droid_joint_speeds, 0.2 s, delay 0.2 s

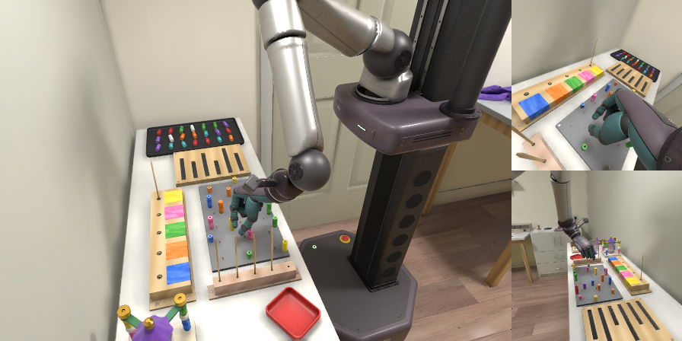R joints -6 63 43 104 86 -76 2, 502 184 74, 33 10 -94, 31 -95 1, 3, tips 15 34 124, 16 60 126, 6 44 74, -10 40 66, -21 39 59. Torso joints 755. Base. Camera 614 699 611, -23 -78 -59, -96 29 -1

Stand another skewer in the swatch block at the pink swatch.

[-0.33, 0.07, 0.08, -0.11, 0.10, -0.14, 0.11, 0.96, 0.000, 0.000, 0.000, 0.000, 0.000, 0.000, 0.000, 0.000, 0.000, 0.000, 0.000, 0.000, 0.000, 0.000, 0.000, 0.000, 0.000, 0.000, 0.00]
